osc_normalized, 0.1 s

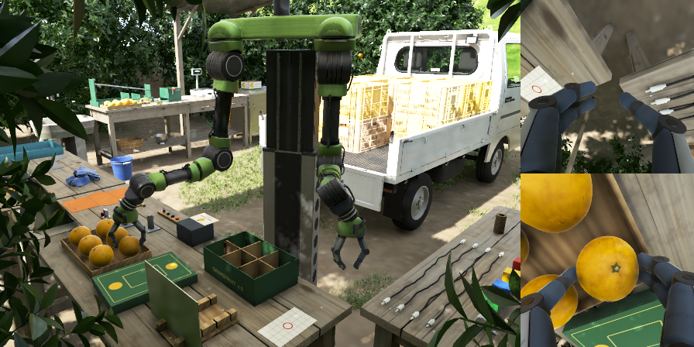R 489 -443 884, 0 0 -100, -64 77 0, 72, tips 0 -45 145, 12 44 147, -12 45 147. L 403 379 938, 26 5 -96, -51 85 -10, 29, tips 0 24 145, 12 -23 147, -12 -22 146. Base. Camera 1523 578 1590, -87 -39 -30, -41 91 -1

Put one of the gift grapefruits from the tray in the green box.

[0.000, 0.000, 0.000, 0.000, 0.000, 0.000, 0.10, 0.000, 0.000, 0.000, 0.000, 0.000, 0.000, 0.000, 0.000, 0.000, 0.000, 0.000, 0.000, 0.000, 0.000, 0.000, 0.53, 0.000, 0.000, 0.000, 0.000, 0.000, 0.000, 0.000, 0.000, 0.000, 0.000, 0.000, 0.000]
